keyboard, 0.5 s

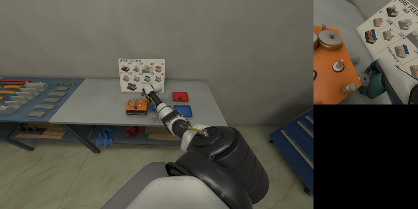R -74 659 670, 0 100 0, -55 0 84, 23, tips 15 20 124, 15 73 125, 7 44 74, -10 40 66, -21 39 59. Base. Head -43 47. Camera 675, 0 73 68, 100 0 0

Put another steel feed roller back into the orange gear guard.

> r9 x18 thumb 1 13 -3 index 2 -14 -3 middle 0 0 -3 ring 0 0 -2 little 0 0 -3
